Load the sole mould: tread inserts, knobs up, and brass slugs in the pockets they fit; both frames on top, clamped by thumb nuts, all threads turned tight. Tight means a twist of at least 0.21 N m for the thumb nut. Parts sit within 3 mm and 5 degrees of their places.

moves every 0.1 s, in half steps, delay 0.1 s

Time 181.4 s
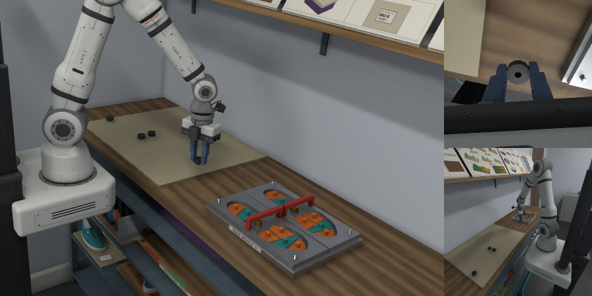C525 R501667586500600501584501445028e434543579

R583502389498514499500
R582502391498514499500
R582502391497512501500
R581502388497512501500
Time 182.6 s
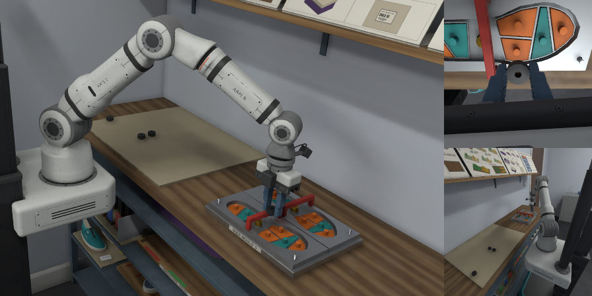C525 R551668521499600500566501425028e471568550

R573516402499512497500
R556522424498508499500
R537526452
R518518476
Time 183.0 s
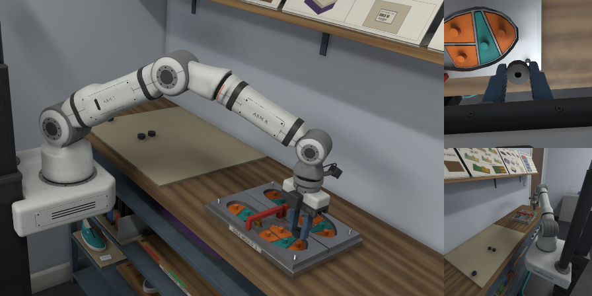C525 R564671503500600500561501421028e481586540

hold
hold
hold
hold
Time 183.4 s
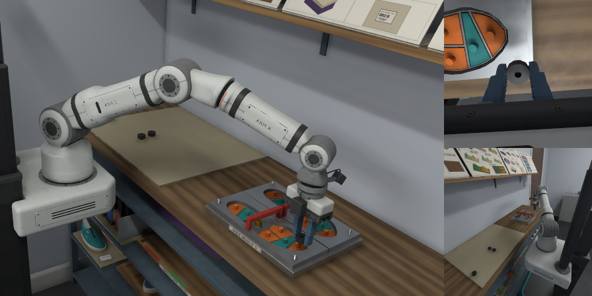C525 R566672501500600500561500421028e483590538

R495510497
R488520493
R486526489
R487524490
R493520496500502500500
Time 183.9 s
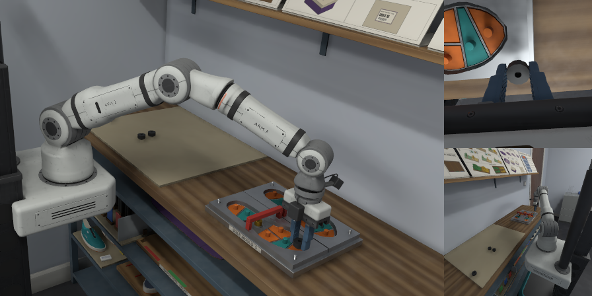C525 R564676500500600500561500421028e483590537

R498516499
R500514500
R500516500
R498516499
